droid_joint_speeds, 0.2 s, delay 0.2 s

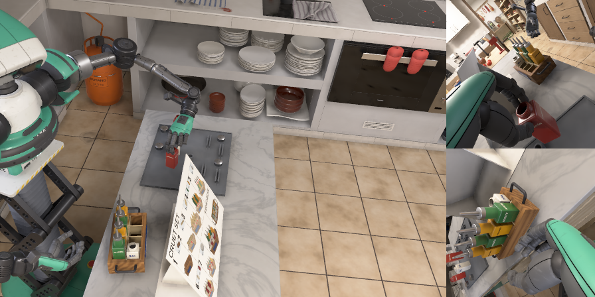R joints -51 66 23 126 120 -37 52, 322 -194 139, -2 100 -7, 68 -4 -74, 30, tips 15 24 125, 21 70 125, 4 69 125, -12 70 122, -28 72 109. L joints 84 73 -97 84 148 -72 -95, 436 291 162, 0 -34 -94, -1 94 -34, 29, tips 15 -23 124, 24 -67 125, 7 -68 126, -10 -42 56, -22 -42 51. Torso joints 348. Base. Camera 917 -818 1232, -19 73 -66, 94 32 9

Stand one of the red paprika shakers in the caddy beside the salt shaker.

[0.00, 0.00, -0.02, -0.01, 0.00, 0.01, -0.02, 0.68, 0.000, 0.000, 0.000, 0.000, 0.000, 0.000, 0.000, 0.000, 0.000, 0.000, 0.000, 0.000, 0.000, 0.000, 0.000, 0.25, -0.13, -0.13, 0.55, -0.21, 0.72, 0.69, 0.85, 0.000, 0.000, 0.000, 0.000, 0.000, 0.000, 0.000, 0.000, 0.000, 0.000, 0.000, 0.000, 0.000, 0.000, 0.000, 0.005, 0.000, 0.000, 0.00]
